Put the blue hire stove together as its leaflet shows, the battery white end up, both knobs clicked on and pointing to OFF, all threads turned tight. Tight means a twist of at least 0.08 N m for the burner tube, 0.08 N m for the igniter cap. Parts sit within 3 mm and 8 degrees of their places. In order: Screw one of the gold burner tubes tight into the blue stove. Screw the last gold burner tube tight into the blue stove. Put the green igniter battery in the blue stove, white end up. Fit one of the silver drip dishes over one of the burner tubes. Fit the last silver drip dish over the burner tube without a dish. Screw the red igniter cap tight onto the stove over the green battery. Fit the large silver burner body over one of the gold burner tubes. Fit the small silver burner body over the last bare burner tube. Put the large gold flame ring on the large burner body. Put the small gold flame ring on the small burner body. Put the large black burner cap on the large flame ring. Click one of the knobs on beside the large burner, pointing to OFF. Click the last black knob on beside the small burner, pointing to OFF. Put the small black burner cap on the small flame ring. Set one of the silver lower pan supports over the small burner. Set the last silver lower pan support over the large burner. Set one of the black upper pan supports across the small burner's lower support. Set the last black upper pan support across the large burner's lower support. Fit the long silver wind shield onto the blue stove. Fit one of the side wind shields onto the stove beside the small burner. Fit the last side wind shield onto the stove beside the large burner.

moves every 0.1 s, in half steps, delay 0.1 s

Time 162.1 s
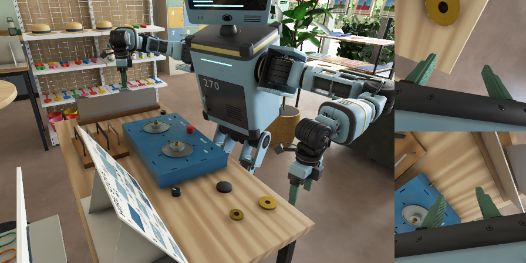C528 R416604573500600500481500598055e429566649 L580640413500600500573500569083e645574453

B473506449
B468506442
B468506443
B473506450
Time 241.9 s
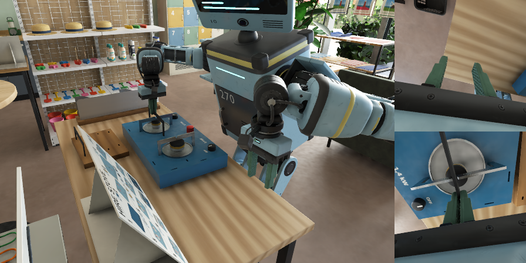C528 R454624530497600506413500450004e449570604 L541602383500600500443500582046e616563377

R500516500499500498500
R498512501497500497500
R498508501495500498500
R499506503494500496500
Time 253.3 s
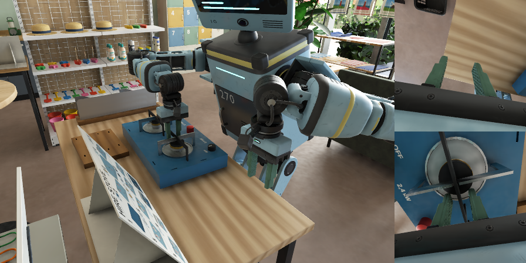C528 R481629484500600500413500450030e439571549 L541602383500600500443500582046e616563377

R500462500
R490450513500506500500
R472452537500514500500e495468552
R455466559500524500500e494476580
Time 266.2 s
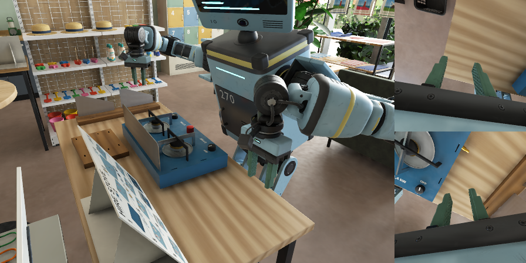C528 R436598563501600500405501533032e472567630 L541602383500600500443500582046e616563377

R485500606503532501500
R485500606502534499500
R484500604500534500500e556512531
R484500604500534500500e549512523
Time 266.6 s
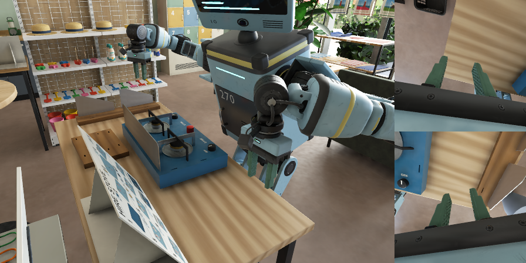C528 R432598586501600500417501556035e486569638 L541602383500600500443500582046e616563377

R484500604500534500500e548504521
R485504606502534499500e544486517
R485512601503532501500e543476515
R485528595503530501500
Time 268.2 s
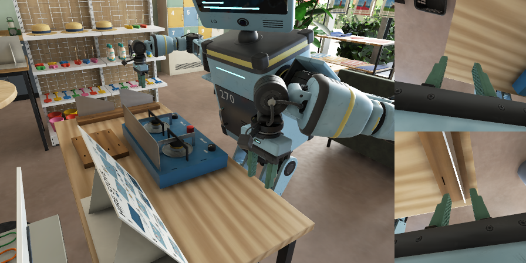C528 R425626622501600500448501586035e499566643 L541602383500600500443500582046e616562377

R500554500e497506499
R500550500e497508499
R500540500e493506499
R500522500e496502500
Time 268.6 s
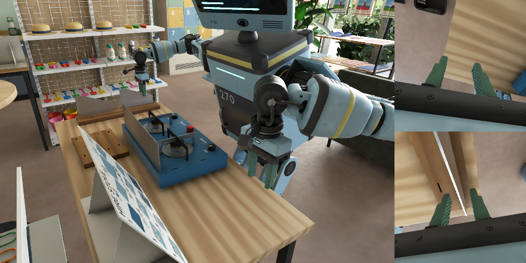C528 R425637623501600500448501586035e498567642 L541602383500600500443500582046e616563377

hold
hold
R500498500501500502466
hold
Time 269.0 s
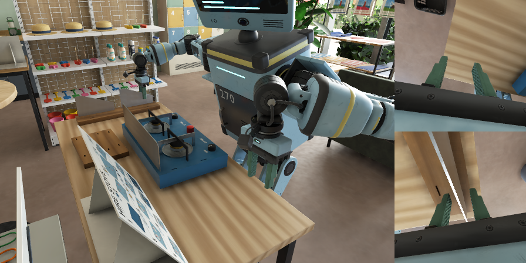C528 R425639623500600500448500586034e498567643 L541602383500600500443500582046e616562377

R500500500
hold
hold
hold
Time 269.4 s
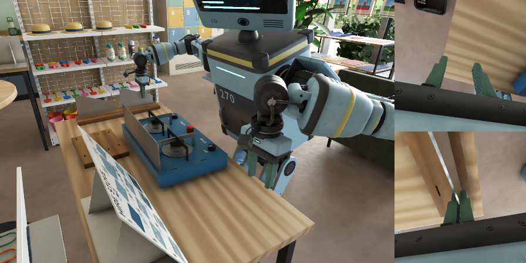C528 R425639623500600500448500586002e498567643 L541602383500600500443500582046e616562377

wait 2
R500476500
R499450498
R503432490
R509424479
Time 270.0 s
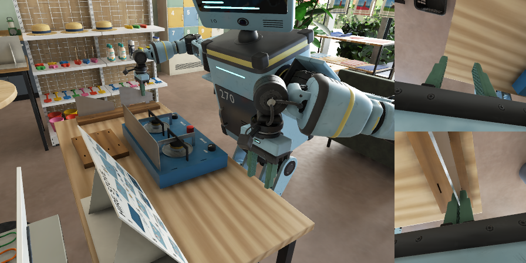C528 R425632622500600500448500586002e499566643 L541602383500600500443500582046e616562377

R517434458e504502500
R524452436e500506500
R528472421e492502497
R533488411e488500496
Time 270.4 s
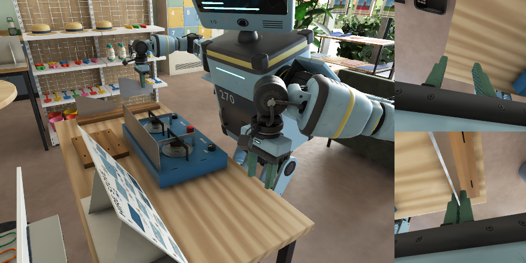C528 R429619611499600500448499586002e500566643 L541602383500600500443500582046e616563377

R536500408499502498500e483504496
R534498408
R536502408
R534500408
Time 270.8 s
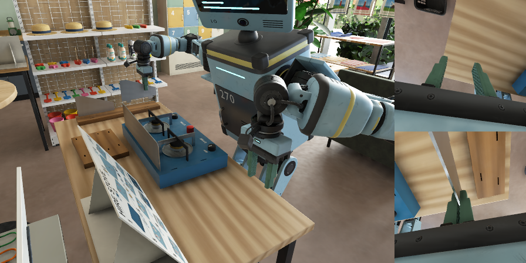C528 R437618591500600501449499586002e494567641 L541602383500600500443500582046e616562377

R535500406
R536500408
R536500409498502501500
R533502413
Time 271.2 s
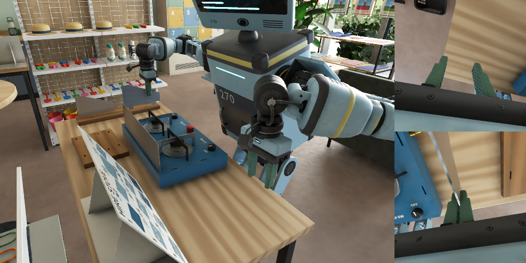C528 R444618571500600501449499586002e482567636 L541602383500600500443500582046e616562377

R524510436
R514518462
R507522484
R501520497
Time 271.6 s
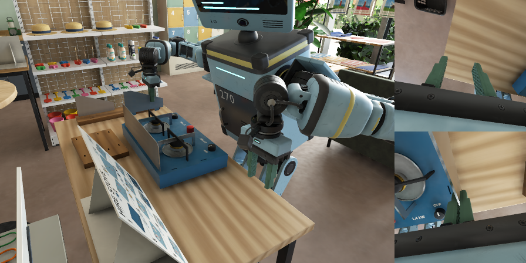C528 R449621559500600501450499587002e475569632 L541602383500600500443500582046e616562377

R500510500
hold
hold
R504500490
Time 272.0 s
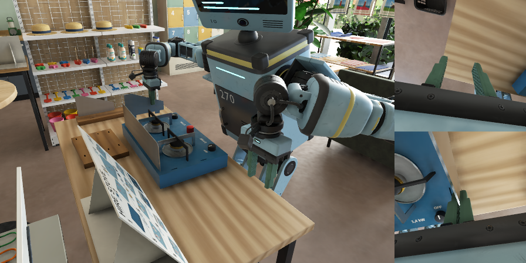C528 R449623559500600500450500587002e475569632 L541602383500600500443500582046e616562377

R506502478
R508502473
R509500475
R507502480
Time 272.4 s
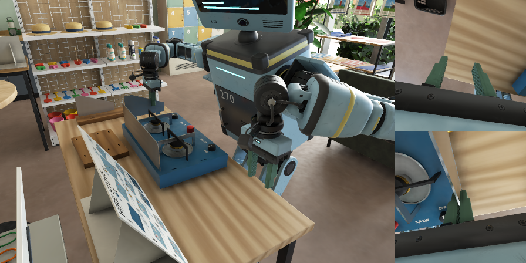C528 R451624554499600500450499587002e470570628 L541602383500600500443500582046e616562377

R504504488
R502508495
R499510498
R500514500
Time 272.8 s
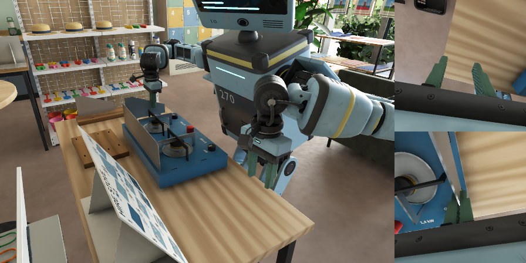C528 R451625552500600500450500587002e469571627 L541602383500600500443500582046e616562377

R500518500
R500520500
R498516501
R498508501
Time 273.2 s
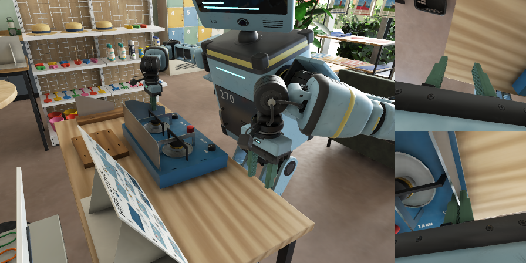C528 R451629552500600500450500587002e469571627 L541602383500600500443500582046e616562377

hold
hold
R500508500500500500526
hold
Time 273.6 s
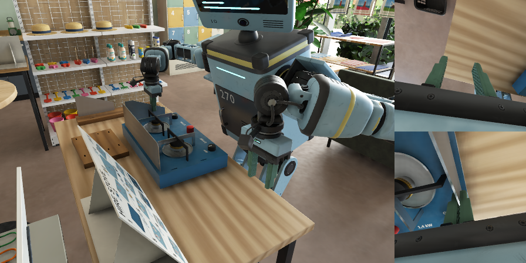C528 R451629552500600500450500587009e469571627 L541603383500600500443500582046e616563377

hold
hold
R500494500
R500474500
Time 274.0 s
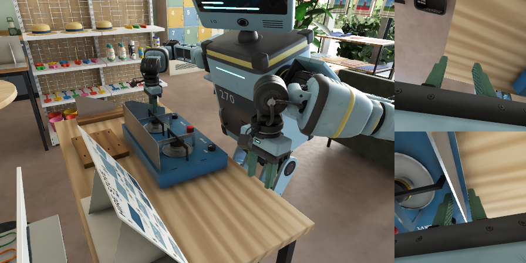C528 R451630552500600500450500587028e469571627 L541602383500600500443500582046e616562377

R498450501
R494430502
R490420506
R472422516499500498500
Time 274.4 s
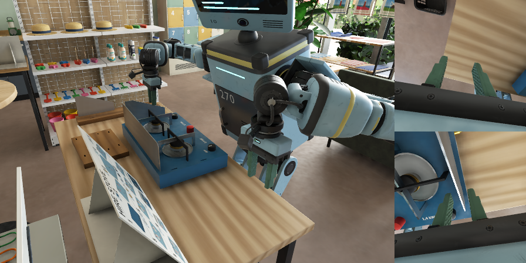C528 R450615553499600500450500587028e469569627 L541602383500600500443500582046e616562377

R453434528499500498503
R434456540
R422478547
R415492550
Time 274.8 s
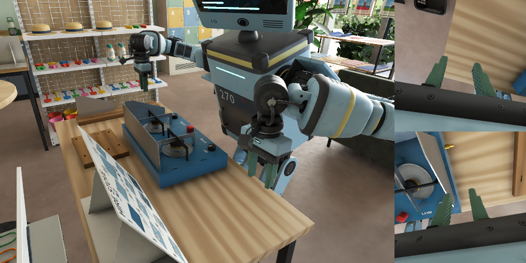C528 R436605561500600500450501587031e470568628 L541602383500600500443500582046e616562377

R413498551
R411502552
R412502549501498502503
R411502552
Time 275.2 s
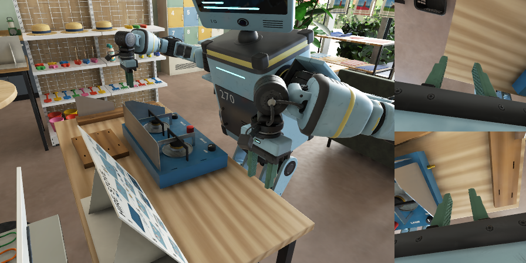C528 R417604572501600499449501586034e468569627 L541602383500600500443500582046e616563377

R411502552e475496480
R411502552e472494475
R410500550e465496467
R413504551e463496463
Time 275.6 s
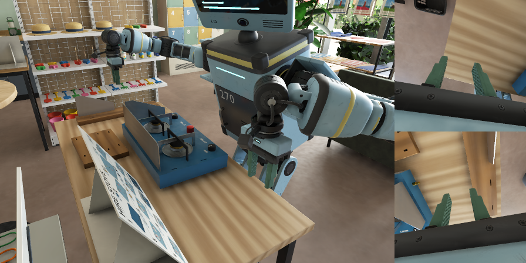C528 R398604583501600499449501586034e462568621 L541602383500600500443500582046e616563377

R413508551503498501503
R422528543
R436550535
R460558523
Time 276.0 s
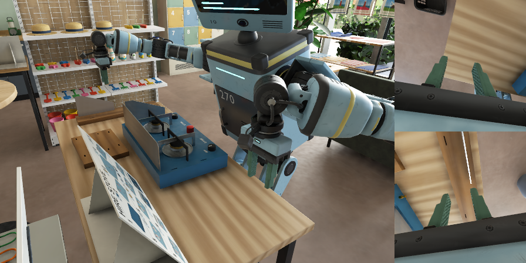C528 R381610593501600499449501586037e454568612 L541602383500600500443500582046e616563377

R482550509
R494530502
hold
hold
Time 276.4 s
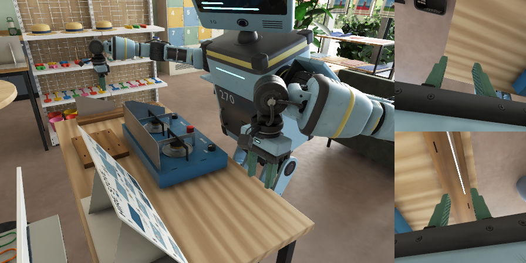C528 R379617594501600500448501586037e454570611 L541602383500600500443500582046e616563377

hold
R487518495
R475536493
R480548493
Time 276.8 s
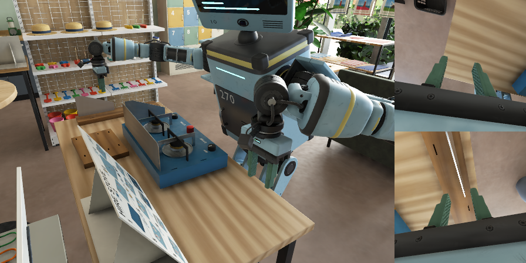C528 R376621593501600500448500586037e452572608 L541602383500600500443500582046e616563377

R492554497501500502500
R500556500
R501556502
R498550501
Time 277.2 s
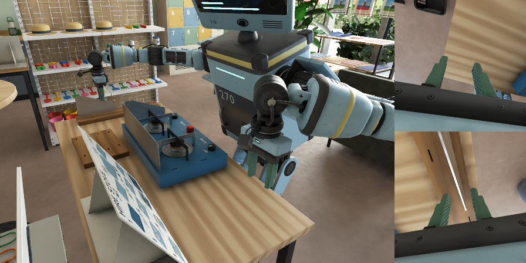C528 R375633593500600500449500586037e451576607 L541602383500600500443500582046e616563377

R499544498
R500524500
R501506502
hold
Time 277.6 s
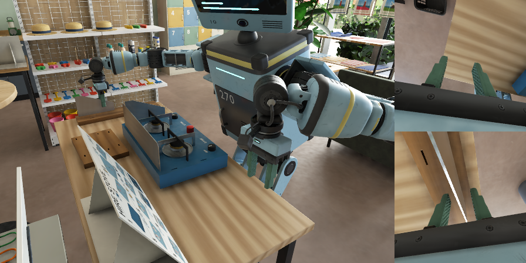C528 R375639593500600500448500586037e451578607 L541602383500600500443500582046e616563377

R500500500500500500463
hold
hold
hold
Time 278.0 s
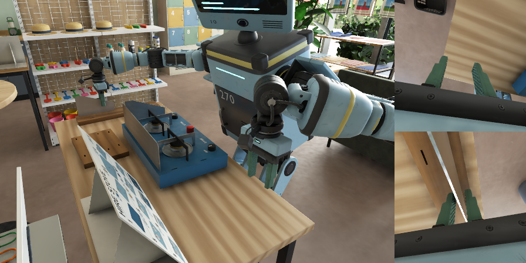C528 R375639593500600500448500586005e451578607 L541602383500600500443500582046e616563377

hold
hold
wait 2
R500472500
R500444500
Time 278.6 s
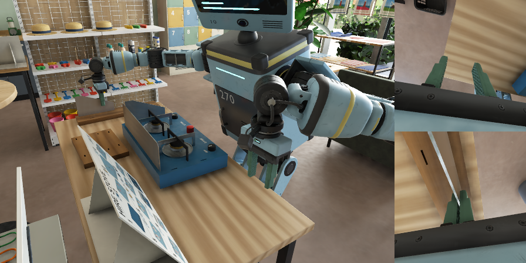C528 R375637593500600500448500586002e451577607 L541602383500600500443500582046e616563377

R500424500
R501416497
R501412497e497466497
R502412499e496462495
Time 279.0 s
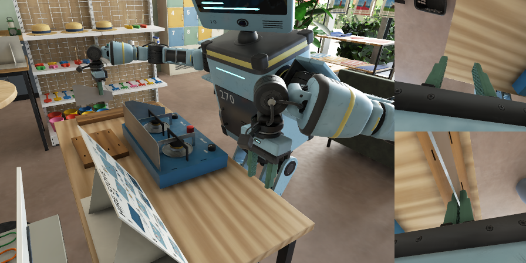C528 R375619593500600500448500586002e451571607 L541602383500600500443500582046e616563377

R503412497
R508412492
R519416479
R535428464
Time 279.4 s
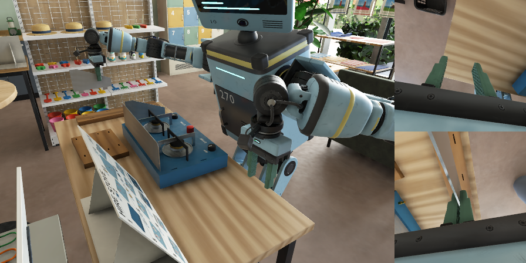C528 R377600591500600500448500586002e451565606 L541602383500600500443500582046e616563377

R551448446
R565470432
R574488426
R575498424
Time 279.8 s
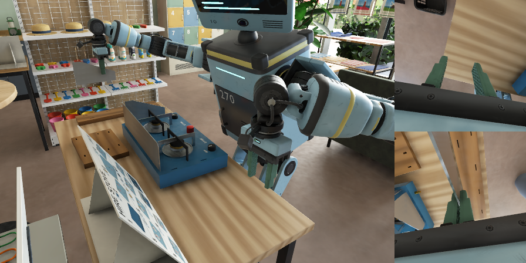C528 R391592577499600501448498586002e454565612 L541602383500600500443500582046e616563377

R575502424e511500515
R575502424
R578500421
R578500421
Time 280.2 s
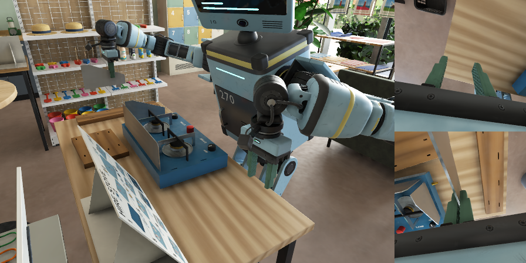C528 R407592560499600501449498586002e456565614 L541602383500600500443500582046e616563377

R574502422
R576502421
R578502421498502496500
R576500421e480488467
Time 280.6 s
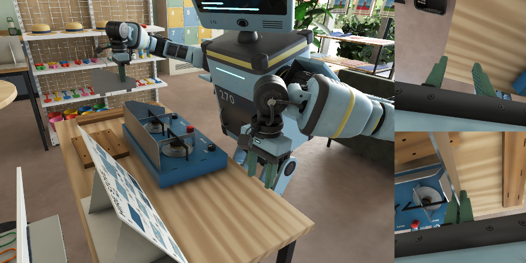C528 R424592544499600501449499586002e453565610 L541602383500600500443500582046e616563377

R576500421
R576500421
R578504421
R576500421e473480440
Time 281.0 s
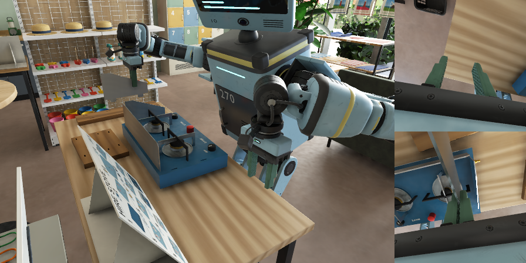C528 R440592527500600501449499586002e447563599 L541602383500600500443500582046e616562377

R576500421e476468436
R577500423e477472427
R577500423e478480416
R576498421e482480410
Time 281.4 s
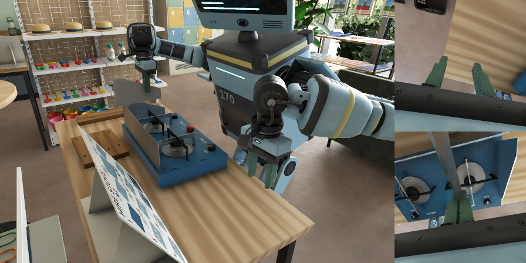C528 R457592510500600501449499586002e442557583 L541602383500600500443500582046e616563377

R575500424e488478408
R575502424
R577500423
R577498423
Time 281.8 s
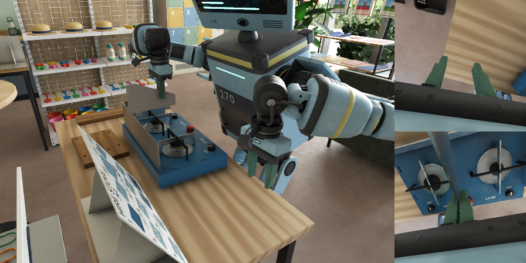C528 R473592493500600501449499586002e440553561 L541602383500600500443500582046e616563377

R575498424
R573498425498502501500
R575500424
R574502426e537484405
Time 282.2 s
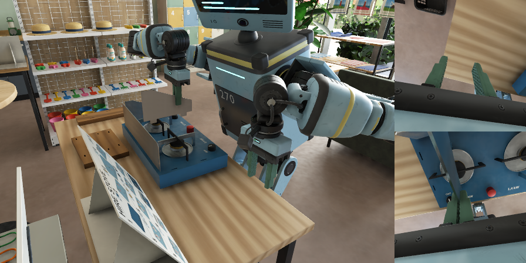C528 R490592476499600501450499587002e445549537 L541602383500600500443500582046e616562377

R572510427e541486412
R568524433
R550548449
R531574466
